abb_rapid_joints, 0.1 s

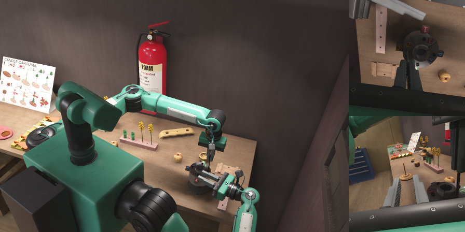R joints 1 43 1 115 -49 75 -70, 438 -229 188, -2 100 0, 100 2 1, 24. L joints 97 -11 -93 70 -83 89 -86, 540 -208 201, 1 1 -100, -23 97 1, 4. Torso joints 659. Base. Camera -334 -578 1085, 68 44 -58, 56 -83 3
T_ROB_R: MoveAbsJ [1.1,43.2,1.3,114.9,-49.0,74.9,-70.0], vmax, fine, tool0;
T_ROB_R: g_MoveTo 23.9;
T_ROB_L: MoveAbsJ [97.3,-10.9,-92.7,70.4,-82.8,88.9,-86.0], vmax, fine, tool0;
T_ROB_L: g_MoveTo 4.1;
Set_torso [658.6];
Set_base [0.0,0.0,0.0];

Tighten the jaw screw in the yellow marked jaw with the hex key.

T_ROB_L: MoveAbsJ [96.4,-10.8,-91.6,70.4,-83.7,89.2,-113.4], vmax, fine, tool0;
T_ROB_L: g_MoveTo 0.0;
